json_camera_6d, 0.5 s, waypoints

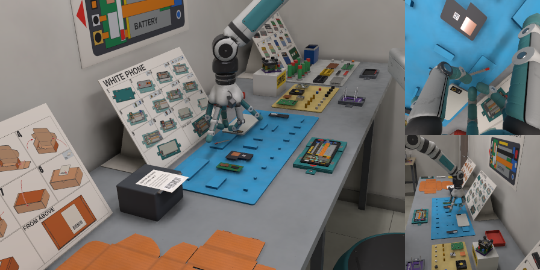R 75 -18 1357, 5 92 39, -68 -26 68, 15, tips 0 -16 133, 113 -37 129, 9 13 133, -9 12 133, -112 -37 130. Base. Camera 576, -6 -92 -39
{"arm": {"position": [0.075, -0.018, 1.357], "rotation": [-0.727, 0.303, -0.616, -0.685, -0.256, 0.682], "gripper": 0.015, "thumb": [0.000, -0.016, 0.133], "index": [0.113, -0.037, 0.129], "middle": [0.009, 0.013, 0.133], "ring": [-0.009, 0.012, 0.133], "little": [-0.112, -0.037, 0.130]}, "base": [0.000, 0.000, 0.000]}

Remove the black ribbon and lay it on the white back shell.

{"arm": {"position": [0.232, 0.001, 1.268], "rotation": [-0.364, 0.365, -0.857, -0.929, -0.080, 0.360], "gripper": 0.016, "thumb": [0.000, -0.016, 0.132], "index": [0.113, -0.037, 0.129], "middle": [0.009, 0.012, 0.132], "ring": [-0.009, 0.012, 0.132], "little": [-0.112, -0.036, 0.129]}, "base": [0.000, 0.000, 0.000]}
